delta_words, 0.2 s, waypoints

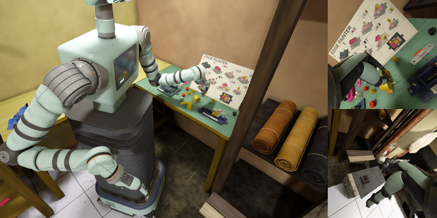R -110 659 307, 0 100 0, 95 0 -30, 81, tips 13 -10 103, 18 89 104, 3 90 105. L 251 628 909, 0 100 1, -68 0 -73, 7, tips 13 -25 104, 13 -52 106, 5 -36 54. Base. Camera 725, 0 64 77, 100 0 0

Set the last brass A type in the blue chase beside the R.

R right 0 L right 19 down 1 near 48 tipaway 0 close 7t502488497i503514495m500500499 B500500500
